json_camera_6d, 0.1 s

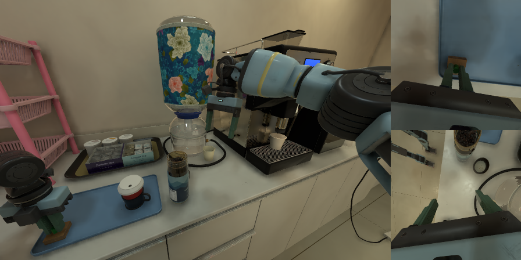R 86 3 475, -13 96 24, -71 -26 65, 90. L -403 279 373, 0 93 37, 96 -10 26, 14. Base. Head -17 22. Camera 434, 0 -93 -38
{"right": {"position": [0.086, 0.003, 0.475], "rotation": [-0.690, 0.082, -0.720, -0.712, -0.261, 0.652], "gripper": 0.090}, "left": {"position": [-0.403, 0.279, 0.373], "rotation": [-0.278, -0.360, 0.891, 0.961, -0.104, 0.258], "gripper": 0.014}, "base": [0.000, 0.000, 0.000], "head": [-0.300, 0.386]}

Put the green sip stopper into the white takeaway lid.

{"right": {"position": [0.086, 0.003, 0.475], "rotation": [-0.690, 0.082, -0.720, -0.712, -0.261, 0.652], "gripper": 0.090}, "left": {"position": [-0.403, 0.278, 0.373], "rotation": [-0.278, -0.360, 0.890, 0.961, -0.105, 0.258], "gripper": 0.000}, "base": [0.000, 0.000, 0.000], "head": [-0.300, 0.386]}
